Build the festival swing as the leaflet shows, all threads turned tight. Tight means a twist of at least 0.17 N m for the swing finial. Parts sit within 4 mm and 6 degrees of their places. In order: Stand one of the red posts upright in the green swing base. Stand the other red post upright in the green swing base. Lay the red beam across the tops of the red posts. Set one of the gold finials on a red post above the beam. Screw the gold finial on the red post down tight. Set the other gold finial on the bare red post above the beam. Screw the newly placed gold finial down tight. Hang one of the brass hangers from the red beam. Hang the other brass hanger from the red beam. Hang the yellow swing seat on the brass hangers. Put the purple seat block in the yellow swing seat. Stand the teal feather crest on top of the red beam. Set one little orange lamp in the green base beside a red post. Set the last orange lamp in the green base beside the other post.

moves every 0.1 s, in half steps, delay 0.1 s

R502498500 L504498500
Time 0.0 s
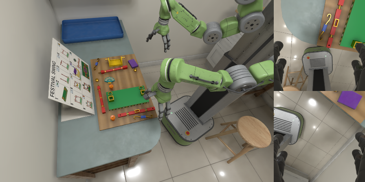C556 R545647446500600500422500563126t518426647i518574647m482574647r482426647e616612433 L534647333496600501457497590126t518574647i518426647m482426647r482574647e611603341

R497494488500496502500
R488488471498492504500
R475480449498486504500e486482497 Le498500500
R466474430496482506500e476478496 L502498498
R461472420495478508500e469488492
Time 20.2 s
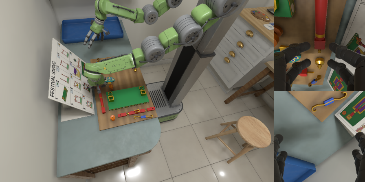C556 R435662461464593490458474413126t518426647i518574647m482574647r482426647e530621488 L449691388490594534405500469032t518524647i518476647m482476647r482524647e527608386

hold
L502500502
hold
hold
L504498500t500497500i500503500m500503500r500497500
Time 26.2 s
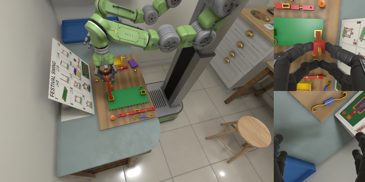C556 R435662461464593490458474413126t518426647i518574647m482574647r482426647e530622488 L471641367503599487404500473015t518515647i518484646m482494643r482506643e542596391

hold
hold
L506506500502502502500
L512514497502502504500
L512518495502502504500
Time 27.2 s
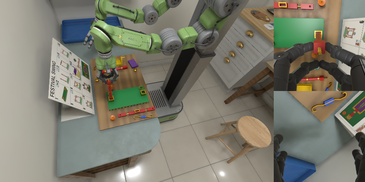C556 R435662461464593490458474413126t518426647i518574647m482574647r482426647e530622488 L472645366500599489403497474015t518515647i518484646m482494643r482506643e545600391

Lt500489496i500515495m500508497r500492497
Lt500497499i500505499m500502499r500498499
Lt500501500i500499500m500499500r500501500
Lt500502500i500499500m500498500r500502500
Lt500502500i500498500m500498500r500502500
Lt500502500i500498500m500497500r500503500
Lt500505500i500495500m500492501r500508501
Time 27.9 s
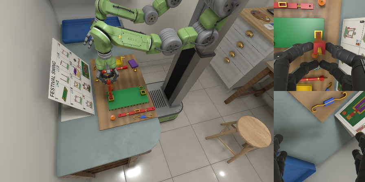C556 R435662461464593490458474413126t518426647i518574647m482574647r482426647e530622488 L472645366500599489403497474019t518517647i518482646m482492643r482508643e545601391

Lt500508500i500491500m500486502r500514502
Lt500507500i500494500m500487502r500513502
Lm500490502r500510502
hold
Lm500497501r500503501
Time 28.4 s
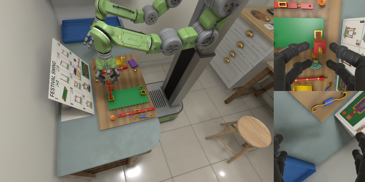C556 R435662461464593490458474413126t518426647i518574647m482574647r482426647e530622488 L472645366500599489403497474035t518525647i518474646m482477646r482522646e545601391

hold
Lr500501500
Lm500499500r500501500
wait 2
R509506477504488498500t500506500i500495500m500495500r500505500 L502478502
R517514453510476497500t500511500i500489500m500489500r500511500 L502456500
R524522430516464495500t500511500i500489500m500489500r500511500 L509446487498494502500
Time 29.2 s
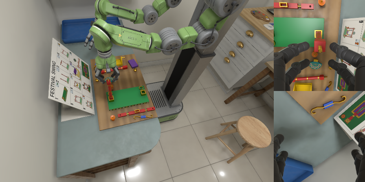C556 R436664458465593490463477410124t518430647i518570647m482570647r482430647e530622488 L472642366500599489403497474036t518526647i518474646m482474646r482526646e545600391

R529526414518452495500t500509500i500489500m500489500r500511500 L522448471498488502500
R532530406518448495500t500506500i500489500m500489500r500511500 L537466446496482506500
R532530404518446493500t500505500i500489500m500489500r500511500 L547488423495476508500
R532528406516448493500t500505500i500489500m500489500r500511500 L551498413495472510500
R531528412512450493500t500507500i500489500m500489500r500511500 L553498413495470510500
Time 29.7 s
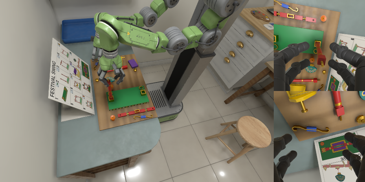C556 R444672434475596492507494400093t518443647i518552647m482552647r482448647e527620478 L480634352496599485409491460036t518526647i518474646m482474646r482526646e550597388

R524524430510460493500t500508500i500489500m500489500r500511500 L553498415497470510500
R517514451506472496500t500508500i500489500m500489500r500511500 L551498415495472512500
R508506475502484498500t500508500i500489500m500489500r500511500 L551498415495472512500
Rt500509500i500488500m500488500r500512500 L551500417495472510500
Rt500509500i500488500m500488500r500512500 L551498419497472512500
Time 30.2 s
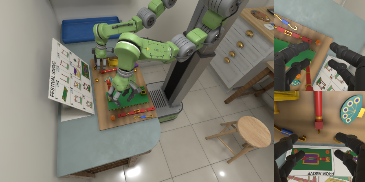C556 R448677419481598493535500406064t518456647i518536647m482536647r482464647e523617469 L494634328490598480425480437036t518526647i518474646m482474646r482526646e558601382

Rt500510500i500494500m500494500r500506500 L551498419497472512500
R502498502t500512499i500494499m500494499r500506499 L553500416497472512500
R502498502t500512500 L551498415497472514500
Rt500506498i500488497m500488497r500512497 L549498417497474514500
Rt500501500i500499500m500499500r500501500 L547500425497476512500
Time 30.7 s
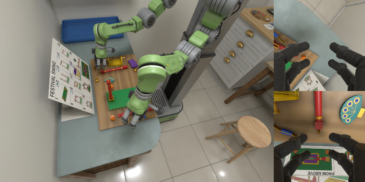C556 R448676419481598493534500406036t518473647i518525646m482525646r482475646e523617470 L508634304484596475447471420036t518526647i518474646m482474646r482526646e564603375

Rt500503500i500498500m500498500r500502500 L536498442497480510500
Rt500511498i500489497m500489497r500511497 L526496460496486506500
Rt500501501i500503501m500503501r500497501 L515496481498492504500
Rt500498500
Rt500496501
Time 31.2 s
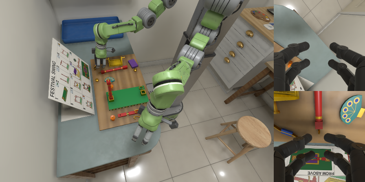C556 R448676419481598493534500406024t518478646i518519645m482519645r482481645e523617470 L515634292481594472461466414036t518526647i518474646m482474646r482526646e566603370

hold
hold
L502498502
hold
R500498504
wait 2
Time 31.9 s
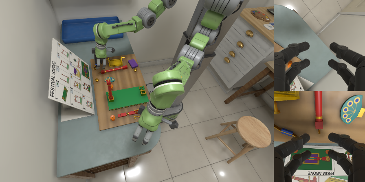C556 R448676420481598493534500406032t518476646i518524647m482524647r482476647e523617470 L515634292481594472461466414036t518526647i518474646m482474646r482526646e566603370

hold
R500516502
R498536500
R494548500
R494554498
R496552500500500502500
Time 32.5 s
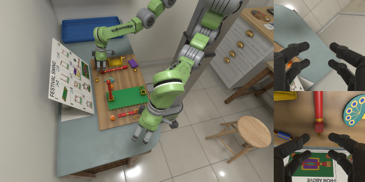C556 R447683419481598493534500406032t518476646i518524647m482524647r482476647e522617469 L515634292481594471461466414036t518526647i518474646m482474646r482526646e566603370

R498542500
R498530500
R498520502
R500510504
hold
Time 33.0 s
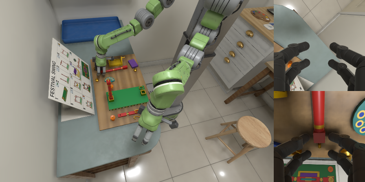C556 R446694419481598493534500406032t518476646i518524647m482524647r482476647e520617468 L515634292481594471461466414036t518526647i518474646m482474646r482526646e566603370

hold
hold
Rt500505500i500495500m500495500r500505500
R502500502t500510500
Rt500504500m500494500r500505500
Rt500505500i500495500m500494500r500505500
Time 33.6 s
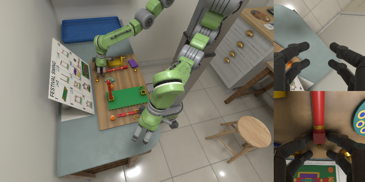C556 R446694419481598493534500406023t518483646i518521647m482520647r482480647e520617468 L515634292481594471461466414036t518526647i518474646m482474646r482526646e566603370

Ri500495500m500495500r500505500
Ri500495500
Rt500502499i500496499m500496499r500504499
Rt500507497i500489496m500489496r500510496
Rt500511495i500483493m500484493r500515493
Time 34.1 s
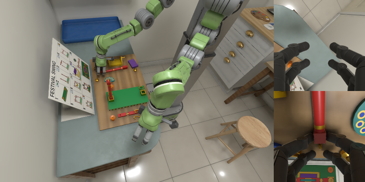C556 R446694419481598493534500406017t518485646i518518647m482514646r482486646e520617468 L515634292481594471461466414036t518526647i518474646m482474646r482526646e566603370

Rt500510496i500486495m500489495r500511495
Rt500506498i500491497m500499499r500502499
Rt500503500i500495499m500503502r500497502
hold
R502490504m500502501
R506472504
R512446505i500495498m500501500r500499500
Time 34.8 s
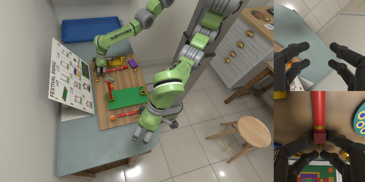C556 R446694419481598493535500406016t518485647i518518646m482508645r482491645e520618468 L515634292481594471461466414036t518526647i518474646m482474646r482526646e566603370

R525424510
R531406512t500503499i500496499m500502501r500498501
R533400514t500502499i500497500m500502501r500498501
R535400514m500503501r500497501
R539406516i500497499
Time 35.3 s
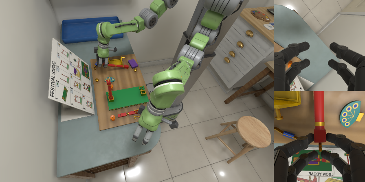C556 R452673421480598493534500406017t518485647i518518647m482510645r482489645e527618472 L515634292481594472461466414036t518526647i518474646m482474646r482526646e566603370

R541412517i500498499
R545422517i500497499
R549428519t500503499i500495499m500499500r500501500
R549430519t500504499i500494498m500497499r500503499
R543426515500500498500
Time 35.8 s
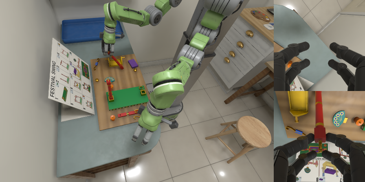C556 R464650425480598493535500406017t518485647i518518647m482512646r482487646e534615476 L515634292481594472461466414036t518526647i518474646m482474646r482526646e566603370

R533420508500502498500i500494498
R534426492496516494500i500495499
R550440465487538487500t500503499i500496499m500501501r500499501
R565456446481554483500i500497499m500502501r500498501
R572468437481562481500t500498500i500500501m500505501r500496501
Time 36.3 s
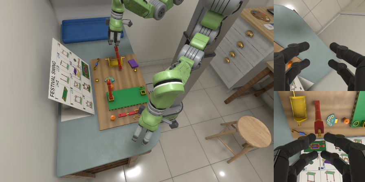C556 R475631424483598490521494402011t518488646i518515646m482510645r482489645e537605476 L515634292481594471461466414036t518526647i518474646m482474646r482526646e566603370

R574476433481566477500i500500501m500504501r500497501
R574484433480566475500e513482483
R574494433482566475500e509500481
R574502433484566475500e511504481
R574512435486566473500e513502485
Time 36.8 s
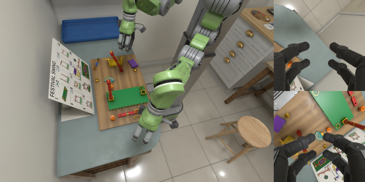C556 R495626405494598481459480411013t518486646i518515647m482514646r482486647e542598472 L515634292481594471461466414036t518526647i518474646m482474646r482526646e566604370

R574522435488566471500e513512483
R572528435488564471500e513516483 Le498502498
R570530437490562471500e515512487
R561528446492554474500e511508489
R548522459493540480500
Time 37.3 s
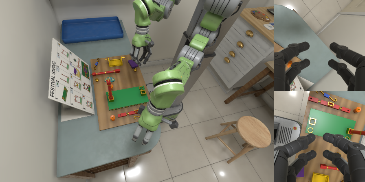C556 R516632386505596473412491454013t518486646i518514647m482514647r482486647e546600468 L515634292481594471461466414036t518526647i518474646m482474646r482526646e566604369

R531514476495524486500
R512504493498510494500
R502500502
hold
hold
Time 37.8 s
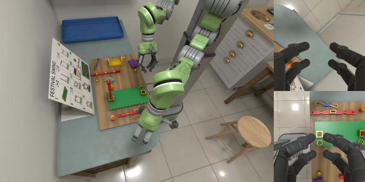C556 R523635380509595469404500473013t518486646i518514647m482514647r482486647e547601467 L515634292481594471461466414036t518526647i518474646m482474646r482526646e566604369

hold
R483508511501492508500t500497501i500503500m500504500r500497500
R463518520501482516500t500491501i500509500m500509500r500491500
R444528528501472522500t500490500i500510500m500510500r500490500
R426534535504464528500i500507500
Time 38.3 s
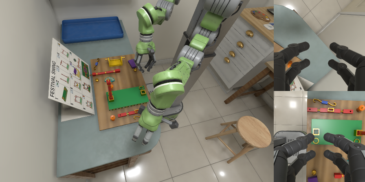C556 R518638382505595469406495466019t518482647i518517647m482517647r482483647e547602467 L515634292481594472461466414036t518526647i518474646m482474646r482526646e566604369

R418538539506460532500
R418540539508460532500
R420542539510460531500
R418540539510458533500
R418538539512458533500
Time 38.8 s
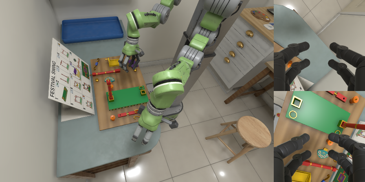C556 R496648391490596474429475434033t518475646i518524647m482525647r482476647e543610470 L515634292481594471461466414036t518526647i518474646m482474646r482526646e566604369

R418540539514460531500
R418540539514460531500
R418542539516460531500
R416540539518460531500
R418540539520462529500
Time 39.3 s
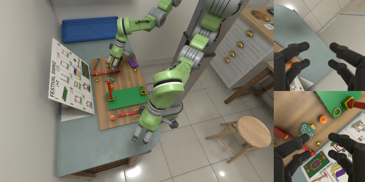C556 R472660401472594479468470410033t518475646i518524647m482525647r482476647e539617472 L515634292481594471461466414036t518526647i518474646m482474646r482526646e566604369

R418540539522462529500
R418540539522462529500
R420540537524462529500
R426536535524466527500
R442528530519474521500
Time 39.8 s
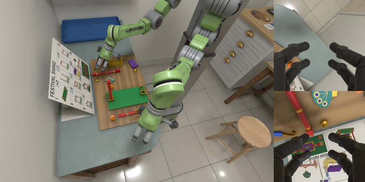C556 R449671412455588484509487401033t518475646i518524647m482525647r482476647e534621473 L515634292481594471461466414036t518526647i518474646m482474646r482526646e566604369

R457520521513482515500
R479510511506490508500
hold
R502498502500500502500
hold
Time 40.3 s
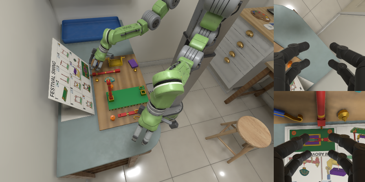C556 R439676416448584486525500403033t518475646i518524647m482525647r482476647e531622473 L515634292481594471461466414036t518526647i518474646m482474646r482526646e566604369

R502498502
R500500502
R496514498
R492530495498498500500
R488544493498496500500
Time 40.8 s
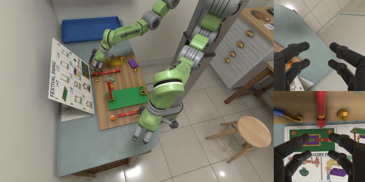C556 R438677416447584487525500403033t518475646i518524647m482525647r482476647e531622473 L515634292481594471461466414036t518526647i518474646m482474646r482526646e566604369

R484550493
R486548495500498500500
R488540497500498500500
R492528499
R496518500
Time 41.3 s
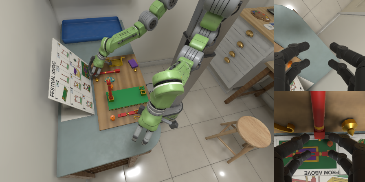C556 R434690413448584485527500404033t518475646i518524647m482525647r482476647e526622470 L515634292481594471461466414036t518526647i518474646m482474646r482526646e566604369

R498508502
hold
hold
Rt500502500i500497500m500497500r500503500
Rt500508500i500495500m500492500r500505500
Rt500510500i500495500m500495500r500505500
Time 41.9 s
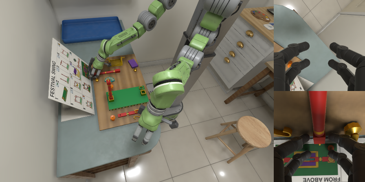C556 R433693413448584485527500404032t518476646i518524647m482524647r482476647e525621469 L515634292481594471461466414036t518526647i518474646m482474646r482526646e566604369

Rt500504500i500495500m500495500r500505500
Rt500503500i500495500m500495500r500505500
Rt500501500i500499500m500499500r500501500
Rt500506498i500492497m500492497r500508497
Rt500509497i500488495m500490496r500511496
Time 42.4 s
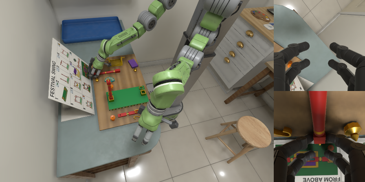C556 R433693413448584485527500404018t518484647i518518647m482516647r482483647e525621469 L515634292481594471461466414036t518526647i518474646m482474646r482526646e566604369

Rt500506497i500491496m500493497r500507497
Rt500506498i500490497r500503499
Ri500491497
hold
Rt500507498m500499500
R502496502
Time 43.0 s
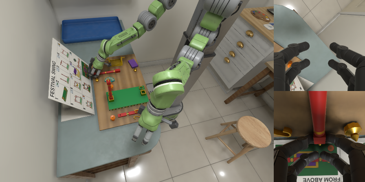C556 R433693413448584485527500404016t518485646i518517646m482508643r482491643e525621469 L515634292481594471461466414036t518526647i518474646m482474646r482526646e566604369

R504480502500500498500t500505498i500492498m500501501r500499501
R508456503502500494500i500493498m500502501r500498501
R516430507503500488500
R525412510505500480500
R529400510506498476500i500492497r500501500
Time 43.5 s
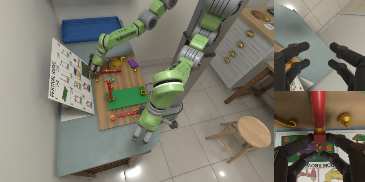C556 R436682414454588486527499404016t518485646i518517646m482509644r482490644e526620470 L515634292481594472461466414036t518526647i518474646m482474646r482526646e566604369

R531396510508498473500t500506498i500491497m500499500
R537402512508500473500r500502499
R539408514508500473500
R545418515508500475500
R547424515507500478500e491462491
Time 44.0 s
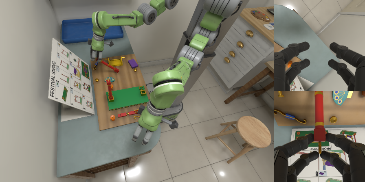C556 R446656417475596492528499404016t518485646i518517646m482508644r482491644e523610468 L515634292481594472461466414036t518526647i518474646m482474646r482526646e566604369

R547426515506500476500e485462491
R543424513506502476500
R538422504504506476500
R538424492502516476500
R556440474497534480500
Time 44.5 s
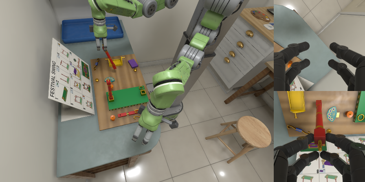C556 R458636419495600497524498403016t518485646i518517646m482508644r482492643e520598466 L515634292481594472461466414036t518526647i518474646m482474646r482526646e566603370

R579460457491552487500
R591472450489560489500
R593476448489562489500
R593484448489564489500
R593492448489564487500e540512501 Le498498498
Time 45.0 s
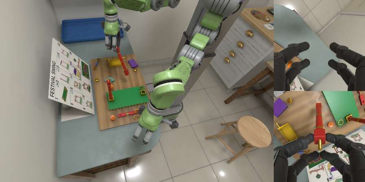C556 R480627406502599489474490404016t518485646i518517646m482508644r482492643e529587466 L515634292481594471461466414036t518526647i518474646m482474646r482526646e566603370

R593500446489564485500
R593508446489562483500
R591516448489560483500
R591524450489560481500
R589528450491558481500e518506505 Le496508496
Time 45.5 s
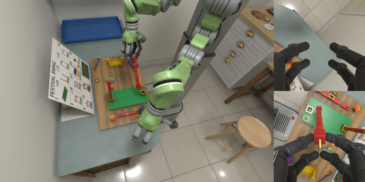C556 R505629391506597477423490436016t518485646i518517646m482508644r482492643e540590467 L515634292481594472461466414036t518526647i518474646m482474646r482526646e566603370

R581528455491554481500
R564522464493542484500
R547516475495530488500
R525506488496516494500
R508500499
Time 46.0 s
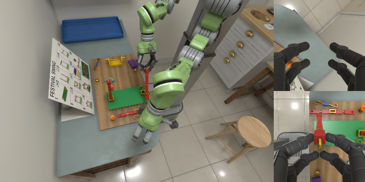C556 R522635380508595469404500472016t518485646i518517646m482508644r482492643e548592468 L515634292481594472461466414036t518526647i518474646m482474646r482526646e566604369

R502498502498500498500
hold
hold
R502500504506500502500t500508497i500489496m500498499r500502499e497500488
R502500502514500505500t500514494i500481492m500490495r500510496e494496474
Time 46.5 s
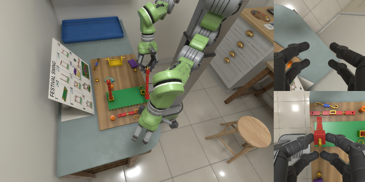C556 R522635380509595469404500473016t518485646i518517646m482508644r482492643e548593469 L515634292481594471461466414036t518526647i518474646m482474646r482526646e566604369

R504498500518500507500t500519491i500473487m500483490r500517491e494494466
R504498500520502505500m500484491e493496460 Le498498498
R502500502522502505500t500519491i500472487m500484492r500515492
R500498502520500507500
R502500502520500507500
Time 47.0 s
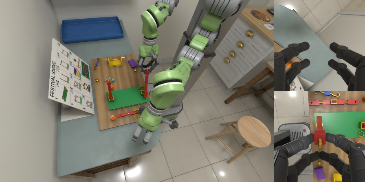C556 R522636380504599487403500474014t518486646i518516646m482505642r482495642e547591460 L515634291481594471461466414036t518526647i518474646m482474646r482526646e566604369

R504500502520500507500
R504500502518502505500
R504498502514502503500
R502498502
R500498502502500502500
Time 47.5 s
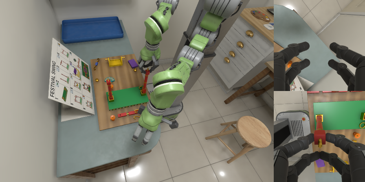C556 R523636380499600503403500475014t518486646i518516646m482505642r482495642e546585452 L515634292481594471461466414036t518526647i518474646m482474646r482526646e566604369

hold
hold
hold
hold
R502504506500496500500
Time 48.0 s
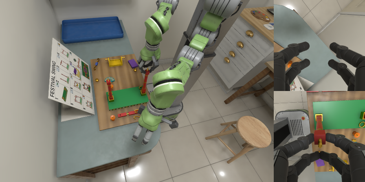C556 R523636380499600504403500475014t518486646i518516646m482505642r482495642e546585451 L515634292481594471461466414036t518526647i518474646m482474646r482526646e566604369

R501506510
R501508508500496500500
R500510506
R502512504
R502510502
